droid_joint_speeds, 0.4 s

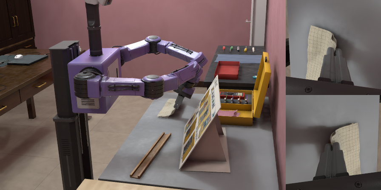R joints 88 1 90 68 -29 -118 24, 430 86 64, -41 4 -91, -91 9 41, 3. L joints 103 55 70 95 -26 -126 -13, 448 297 63, -41 4 -91, 91 -8 -41, 3. Torso joints 638. Base. Camera 622 -1750 756, -19 93 -32, 98 18 -4

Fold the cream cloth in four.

[-0.10, -0.17, -0.06, -0.47, -0.07, -0.02, -0.30, 0.75, -0.18, -0.24, 0.01, -0.38, -0.13, 0.14, -0.24, 0.75, 0.000, 0.000, 0.000, 0.000]
